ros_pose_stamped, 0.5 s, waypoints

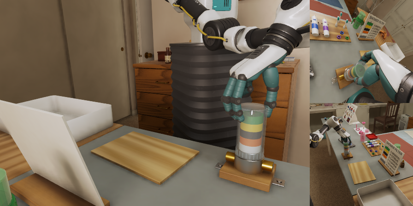R 589 -237 143, 2 0 -100, -11 -99 0, 48, tips 14 12 124, 24 75 125, 7 76 126, -10 43 56, -22 42 51. Camera 964 -538 296, -93 24 -27, 26 96 -5
pose: {position: {x: 0.5888, y: -0.2369, z: 0.1427}, orientation: {x: 0.998, y: -0.054, z: 0.010, w: 0.000}}
gripper: {position: 0.0483}
thumb: {thumb_x: 0.0144, thumb_y: 0.0122, thumb_z: 0.1244}
index: {index_x: 0.0241, index_y: 0.0747, index_z: 0.1251}
middle: {middle_x: 0.0068, middle_y: 0.0762, middle_z: 0.1255}
ring: {ring_x: -0.0100, ring_y: 0.0429, ring_z: 0.0556}
little: {little_x: -0.0221, little_y: 0.0416, little_z: 0.0507}

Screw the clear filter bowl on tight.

pose: {position: {x: 0.5872, y: -0.2308, z: 0.1424}, orientation: {x: 1.000, y: 0.009, z: -0.001, w: -0.001}}
gripper: {position: 0.0601}
thumb: {thumb_x: 0.0146, thumb_y: 0.0057, thumb_z: 0.1244}
index: {index_x: 0.0240, index_y: 0.0836, index_z: 0.1252}
middle: {middle_x: 0.0070, middle_y: 0.0843, middle_z: 0.1255}
ring: {ring_x: -0.0100, ring_y: 0.0425, ring_z: 0.0574}
little: {little_x: -0.0219, little_y: 0.0411, little_z: 0.0522}
